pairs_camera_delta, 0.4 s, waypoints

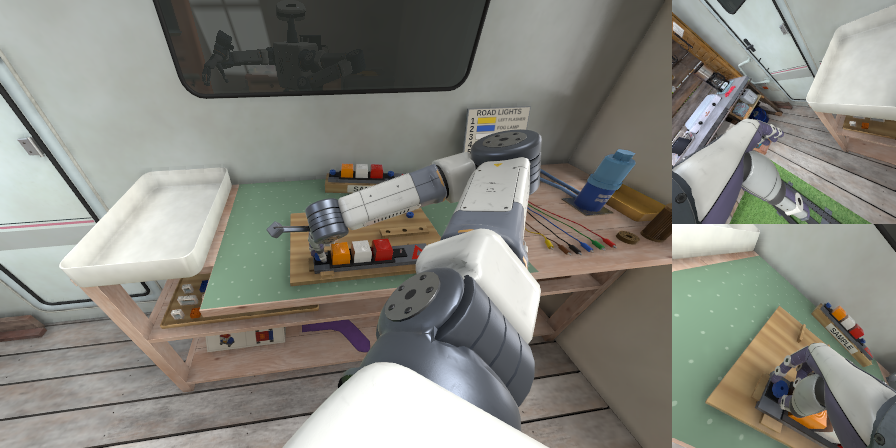R -47 81 692, 0 77 63, -13 -63 77, 2, tips 3 33 124, 28 55 125, 6 45 70, -10 42 62, -22 41 56. L -493 99 348, 0 78 63, 86 32 -40, 96, tips 15 12 123, 21 -106 124, 4 -106 125, -13 -107 122, -28 -104 102. Base. Head -59 39. Camera 553, 0 -78 -63

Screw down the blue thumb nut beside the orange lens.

R: position x=-1 y=+1 z=+1 rotation rx=+0.6 ry=+0.5 rz=-0.2 grip=-2 thumb thumb_x=+12 thumb_y=+5 thumb_z=-2 index index_x=-8 index_y=-4 index_z=-3 middle middle_x=+0 middle_y=+0 middle_z=+0 ring ring_x=+0 ring_y=+0 ring_z=+0 little little_x=+1 little_y=+0 little_z=-1 | L: position x=+0 y=+0 z=+0 | base forward=+0 left=+0 turn_left=+0.0
